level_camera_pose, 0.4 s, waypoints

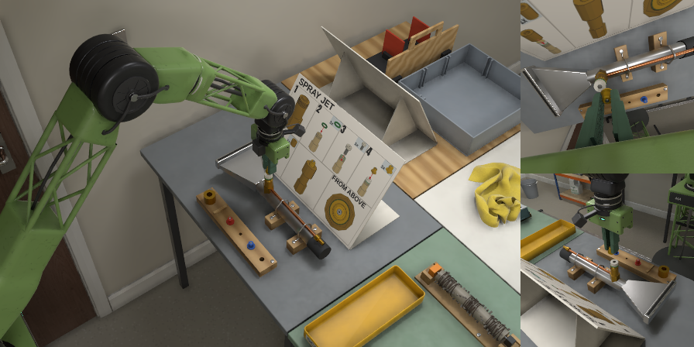R 20 1248 1087, 0 100 -1, 55 0 -84, 13. Base. Camera 2232, 0 76 65, 100 0 0
R505812522500600499555500416013 B500500500

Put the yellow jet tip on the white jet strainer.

R504813525499600500558500418010
